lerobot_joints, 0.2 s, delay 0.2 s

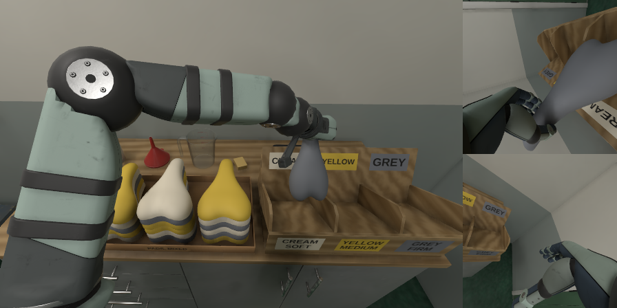R joints 167 -11 -57 96 -43 -39 15, 446 -412 1341, 1 -1 -100, 91 -42 1, 81, tips 13 -10 103, 18 89 104, 3 90 105, -11 90 102. L joints 138 13 52 93 31 5 -89, 620 14 1227, 70 27 -66, -35 94 1, 29, tips 13 -18 104, 18 -60 105, 3 -59 105, -11 -58 101. Torso joints 807. Base. Head 23 41. Camera 132 32 1549, 69 29 -66, 39 -92 0
{"right_j1.pos": 167.1, "right_j2.pos": -11.1, "right_j3.pos": -56.7, "right_j4.pos": 96.1, "right_j5.pos": -42.7, "right_j6.pos": -39.0, "right_j7.pos": 15.3, "right_grip.pos": 100, "right_thumb_x.pos": 12.5, "right_thumb_y.pos": -10.3, "right_thumb_z.pos": 103.3, "right_index_x.pos": 17.7, "right_index_y.pos": 89.0, "right_index_z.pos": 104.3, "right_middle_x.pos": 3.3, "right_middle_y.pos": 89.6, "right_middle_z.pos": 105.3, "right_ring_x.pos": -10.5, "right_ring_y.pos": 89.9, "right_ring_z.pos": 102.2, "left_j1.pos": 138.5, "left_j2.pos": 12.7, "left_j3.pos": 52.4, "left_j4.pos": 93.2, "left_j5.pos": 31.1, "left_j6.pos": 4.6, "left_j7.pos": -88.6, "left_grip.pos": 36, "left_thumb_x.pos": 12.9, "left_thumb_y.pos": -17.6, "left_thumb_z.pos": 104.4, "left_index_x.pos": 17.5, "left_index_y.pos": -60.0, "left_index_z.pos": 105.2, "left_middle_x.pos": 3.4, "left_middle_y.pos": -59.1, "left_middle_z.pos": 105.0, "left_ring_x.pos": -10.6, "left_ring_y.pos": -57.8, "left_ring_z.pos": 101.5, "t1.pos": 807.2, "forward.pos": 0.0, "left.pos": 0.0, "turn_left.pos": 0.0, "pan.pos": 22.9, "tilt.pos": 41.0}

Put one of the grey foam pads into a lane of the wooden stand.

{"right_j1.pos": 167.2, "right_j2.pos": -11.2, "right_j3.pos": -56.7, "right_j4.pos": 96.2, "right_j5.pos": -42.7, "right_j6.pos": -39.0, "right_j7.pos": 15.3, "right_grip.pos": 100, "right_thumb_x.pos": 12.5, "right_thumb_y.pos": -10.3, "right_thumb_z.pos": 103.3, "right_index_x.pos": 17.8, "right_index_y.pos": 89.0, "right_index_z.pos": 104.3, "right_middle_x.pos": 3.3, "right_middle_y.pos": 89.6, "right_middle_z.pos": 105.3, "right_ring_x.pos": -10.6, "right_ring_y.pos": 89.9, "right_ring_z.pos": 102.2, "left_j1.pos": 133.0, "left_j2.pos": -3.6, "left_j3.pos": 53.9, "left_j4.pos": 77.7, "left_j5.pos": 33.2, "left_j6.pos": 9.2, "left_j7.pos": -88.9, "left_grip.pos": 16, "left_thumb_x.pos": 13.4, "left_thumb_y.pos": -37.9, "left_thumb_z.pos": 99.3, "left_index_x.pos": 17.2, "left_index_y.pos": -47.4, "left_index_z.pos": 102.2, "left_middle_x.pos": 3.6, "left_middle_y.pos": -53.4, "left_middle_z.pos": 103.6, "left_ring_x.pos": -10.5, "left_ring_y.pos": -55.7, "left_ring_z.pos": 101.0, "t1.pos": 807.3, "forward.pos": 0.0, "left.pos": -0.2, "turn_left.pos": 0.0, "pan.pos": 22.8, "tilt.pos": 41.0}
